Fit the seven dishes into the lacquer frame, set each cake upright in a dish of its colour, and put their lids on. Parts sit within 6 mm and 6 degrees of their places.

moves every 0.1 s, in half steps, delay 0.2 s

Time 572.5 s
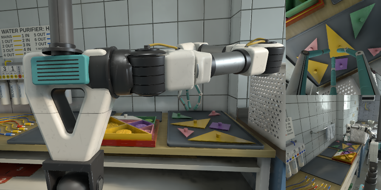C508 R565552477511599506591487539028t500480699i518511700m482510700e593494393

R631502484484532502500
R624512486484530502500
R599534486487524502500
R565552490492516500500
R534556494
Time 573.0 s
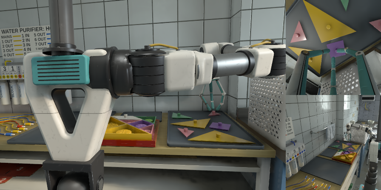C508 R591554473507599493598494519028t500480699i518511700m482510700e594495390

R514548497
R503530497e501502496
hold
R496504499
hold
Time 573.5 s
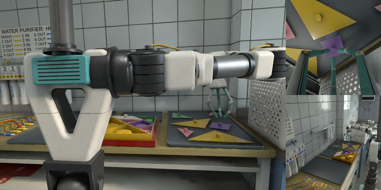C508 R596564472508599491599494516028t500480699i518511700m482510700e594497390

hold
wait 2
R499504499
R499514499
R499530499
R497542497500502500500
